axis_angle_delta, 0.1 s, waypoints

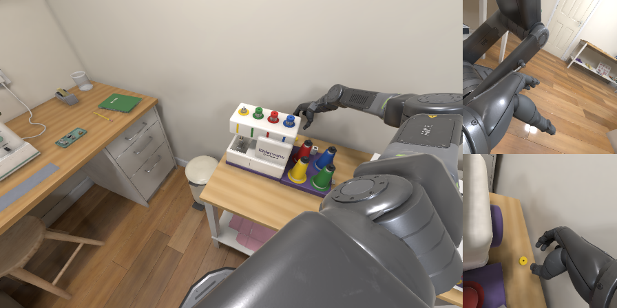R 383 -705 870, 0 0 -100, 98 -19 -1, 38, tips 15 20 124, 23 73 125, 6 73 125, -10 41 66, -22 39 60. L -83 334 540, -77 44 -47, 51 86 -3, 96, tips 15 12 123, 21 -106 124, 4 -106 125, -13 -107 122, -28 -104 102. Base. Head -37 49. Camera 59 -50 1419, 51 -40 -76, -61 -80 1

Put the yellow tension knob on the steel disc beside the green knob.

right position: 0.0 -0.2 -6.8; rotation: -0.01 -0.05 1.00 2.7; gripper: 3.8; thumb: 0.0 0.0 0.0; index: 0.0 0.0 0.0; middle: 0.0 0.0 0.0; ring: 0.0 0.0 -0.1; little: 0.0 0.0 0.0
left rotation: -0.25 -0.52 0.82 0.6
base: 0.1 0.0 0.0
head: -0.2 0.0
